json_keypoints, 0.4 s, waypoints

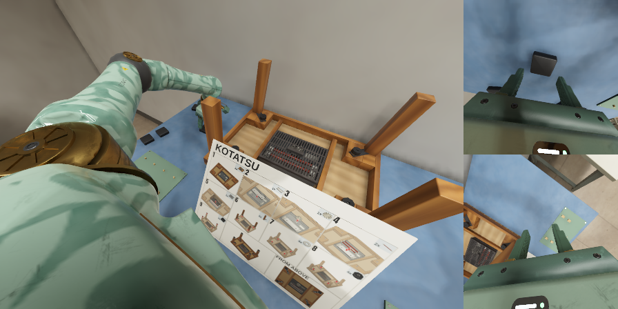R 551 -391 356, 20 -4 -98, -49 -87 -6, 45. L 493 615 54, -8 30 -95, -96 -29 -1, 66. Base. Head 48 50. Camera 172 57 546, 43 48 -77, 74 -67 0
{"right": {"points": [526.6, -386.1, 473.7, 567.0, -363.0, 358.4, 535.1, -419.9, 354.3]}, "left": {"points": [503.0, 579.1, 168.3, 452.0, 602.0, 53.7, 534.5, 627.3, 54.5]}, "base": [0.0, 0.0, 0.000], "head": [0.836, 0.871]}

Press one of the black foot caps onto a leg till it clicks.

{"right": {"points": [526.2, -386.1, 473.7, 567.0, -362.8, 358.6, 535.0, -419.6, 354.3]}, "left": {"points": [500.9, 578.9, 145.4, 449.8, 601.6, 30.8, 532.6, 626.0, 31.2]}, "base": [0.0, -0.1, 0.001]}
